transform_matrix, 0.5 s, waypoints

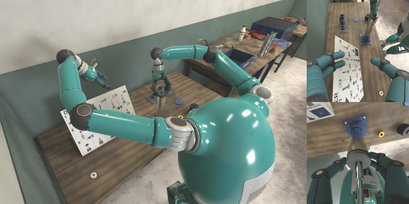R 427 63 301, -31 -3 -95, 7 -100 1, 49, tips 0 -33 145, 12 33 146, -12 34 146. L 495 368 409, 4 -64 -77, -100 -8 1, 57, tips 0 37 136, 12 -37 137, -12 -37 137. Base. Camera -243 507 921, 65 -38 -66, -47 -88 5
right matrix: 0.950 0.068 -0.305 0.427 0.061 -0.998 -0.034 0.063 -0.307 0.014 -0.952 0.301; gripper: 0.049; thumb: 0.000 -0.033 0.145; index: 0.012 0.033 0.146; middle: -0.012 0.034 0.146
left matrix: 0.063 -0.997 0.045 0.495 -0.764 -0.077 -0.641 0.368 0.642 0.006 -0.766 0.409; gripper: 0.057; thumb: 0.000 0.037 0.136; index: 0.012 -0.037 0.137; middle: -0.012 -0.037 0.137
base: 0.000 0.000 0.000

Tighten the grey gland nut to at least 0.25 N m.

right matrix: 0.484 -0.856 -0.181 0.425 -0.819 -0.516 0.252 0.061 -0.309 0.027 -0.951 0.302; gripper: 0.034; thumb: 0.000 -0.008 0.137; index: 0.012 0.012 0.141; middle: -0.012 0.013 0.141
left matrix: 0.063 -0.997 0.045 0.495 -0.764 -0.077 -0.640 0.368 0.642 0.006 -0.767 0.410
